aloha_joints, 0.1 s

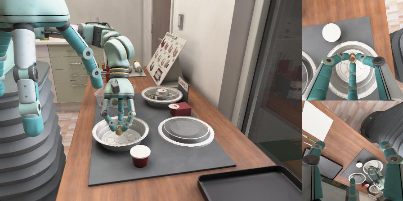R joints 124 78 -85 133 -116 147 93, 270 -361 314, 0 0 -100, 0 100 0, 142, tips 0 -82 147, 71 41 147, -71 41 147. L joints 80 15 -91 106 -116 77 -97, 403 -91 83, -10 -40 -91, -95 -22 20, 19, tips 0 18 147, 15 -8 147, -15 -8 147. Torso joints 397. Base. Camera 331 -656 425, 27 87 -41, 96 -29 2
[1.403, 0.265, -1.590, 1.843, -2.022, 1.348, -1.700, 0.13, 0.000, 0.018, 0.147, 0.015, -0.008, 0.147, -0.015, -0.008, 0.147, 2.171, 1.364, -1.484, 2.321, -2.023, 2.561, 1.618, 1.00, 0.000, -0.082, 0.147, 0.071, 0.041, 0.147, -0.071, 0.041, 0.147, 0.397, 0.000, 0.000, 0.000]

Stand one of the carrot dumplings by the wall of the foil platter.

[1.358, 0.252, -1.617, 1.816, -2.056, 1.314, -1.699, 0.11, 0.000, 0.016, 0.146, 0.013, -0.007, 0.147, -0.013, -0.007, 0.146, 2.171, 1.364, -1.484, 2.320, -2.023, 2.561, 1.618, 1.00, 0.000, -0.082, 0.147, 0.071, 0.041, 0.147, -0.071, 0.041, 0.147, 0.397, 0.000, 0.000, 0.000]
